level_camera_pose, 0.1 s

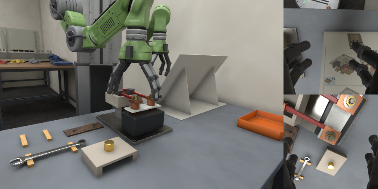R -17 124 514, 0 100 0, 93 0 -36, 126, tips 18 -74 146, 18 75 147, -18 74 147, -18 -74 147. L 77 102 815, 0 100 0, 78 0 63, 71, tips 18 44 147, 18 -43 146, -18 -44 147, -18 44 146. Base. Camera 271, 1 25 97, 100 -5 0
R496531378500600500593500464126t500500500i500500500m500500500r500500500 L519525454500600500578500563071t500500500i500500500m500500500r500500500 B500500500

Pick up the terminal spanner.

R493532377500600500592500462112t500513500i500488500m500488500r500511500 L519525454500600500578500563072
